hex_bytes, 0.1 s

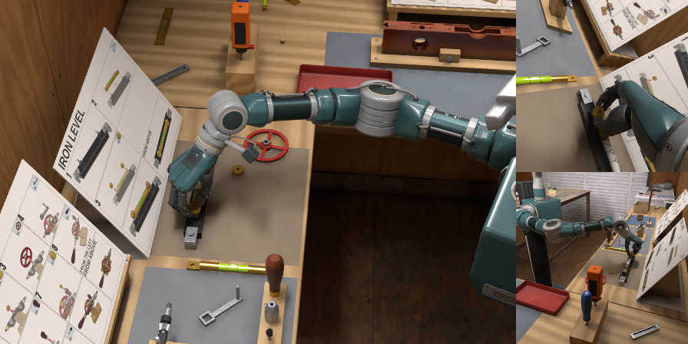R -153 1366 1162, -1 100 0, -80 -1 -60, 20, tips 14 30 124, 24 66 125, 6 64 125, -10 41 57, -22 42 52. Base. Camera 1426, -1 74 68, 100 1 0

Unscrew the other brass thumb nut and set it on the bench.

80280B80380680087FCA78007D980080081D80280081D801800800800800800800800800800
